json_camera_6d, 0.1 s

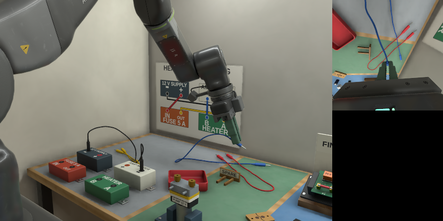R 194 78 860, 33 92 18, 41 -32 85, 7. Base. Camera 347, 0 -98 -20
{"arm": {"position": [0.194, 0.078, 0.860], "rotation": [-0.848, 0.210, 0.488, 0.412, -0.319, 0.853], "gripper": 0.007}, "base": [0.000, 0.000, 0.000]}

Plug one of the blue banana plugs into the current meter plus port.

{"arm": {"position": [0.167, 0.069, 0.853], "rotation": [-0.861, 0.047, 0.506, 0.463, -0.339, 0.819], "gripper": 0.000}, "base": [0.000, 0.000, 0.000]}
